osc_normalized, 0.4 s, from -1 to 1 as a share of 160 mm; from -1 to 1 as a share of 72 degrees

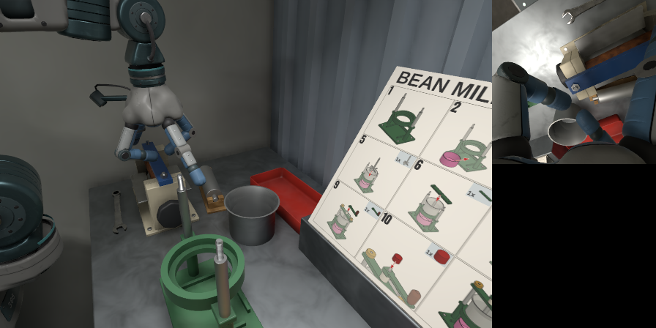R 484 -5 160, 0 0 -100, 97 23 0, 16, tips 0 -18 126, 123 0 139, 0 17 126, -123 0 139. Base. Camera 366 -527 431, 45 75 -48, 85 -52 -2

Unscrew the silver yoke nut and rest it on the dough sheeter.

[0.003, 0.001, -0.118, 0.000, 0.000, 0.000, 0.78, 0.000, 0.000, 0.000, 0.000, 0.000, 0.000, 0.000, 0.000, 0.000, 0.000, 0.000, 0.000, 0.000, 0.000, 0.000]
